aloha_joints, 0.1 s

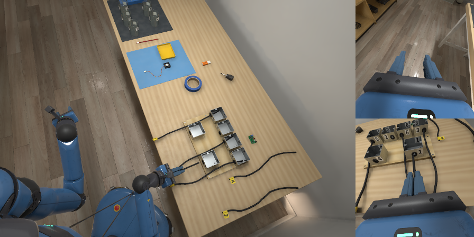R joints -42 -7 124 -56 -94 -119, 452 -127 81, 70 -49 -52, -57 -82 0, 7. L joints 29 -5 141 -29 -87 -156, 377 506 162, 35 74 -57, 91 -42 0, 48. Torso joints 586. Base. Camera 278 -146 1048, 38 17 -91, 51 -86 6
[0.514, -0.085, 2.463, -0.499, -1.522, -2.724, 0.51, -0.738, -0.121, 2.167, -0.984, -1.641, -2.083, 0.07, 0.586, 0.000, 0.000, 0.000]

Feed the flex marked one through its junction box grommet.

[0.514, -0.085, 2.463, -0.499, -1.521, -2.724, 0.51, -0.734, -0.132, 2.145, -0.979, -1.619, -2.057, 0.00, 0.586, 0.000, 0.000, 0.000]
